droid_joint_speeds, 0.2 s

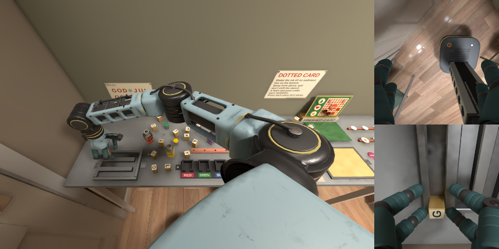R joints 77 10 -93 59 81 -77 -85, 561 -38 46, 3 3 -100, -70 71 0, 32, tips 19 -24 131, 19 24 131, -19 21 130, -19 -22 130. L joints 148 82 -116 141 119 -103 151, 282 259 297, 0 0 -100, 0 -100 0, 112, tips 19 66 131, 19 -66 131, -19 -66 131, -19 66 131. Torso joints 700. Base. Head -46 50. Camera 107 -53 596, 45 -46 -77, -71 -70 0

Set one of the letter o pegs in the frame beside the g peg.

[0.02, 0.03, 0.01, 0.06, 0.00, -0.02, 0.05, 0.71, 0.000, 0.000, 0.000, 0.000, 0.000, 0.000, 0.000, 0.000, 0.000, 0.000, 0.000, 0.000, 0.00, 0.00, 0.00, 0.00, 0.00, 0.00, 0.00, 0.00, 0.000, 0.000, 0.000, 0.000, 0.000, 0.000, 0.000, 0.000, 0.000, 0.000, 0.000, 0.000, 0.000, 0.000, 0.000, 0.00, 0.00, 0.00]
